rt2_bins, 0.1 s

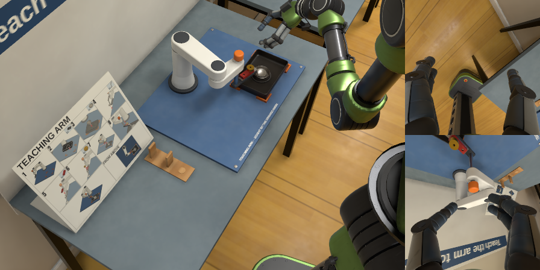R 418 -596 1087, 63 29 -72, -41 91 0, 55, tips 0 -37 145, 12 36 146, -12 36 146. L 551 403 959, 14 -3 -99, 51 -85 10, 126, tips 0 75 145, 12 -74 147, -12 -74 147. Base. Camera 248 507 2092, 18 -54 -82, -94 -33 1

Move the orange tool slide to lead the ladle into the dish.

1 128 128 128 128 128 128 142 128 128 128 128 128 128 128 128 128 128 128 128 128 128 128 0 128 128 128 128 128 128 128 128 128 128 128 128
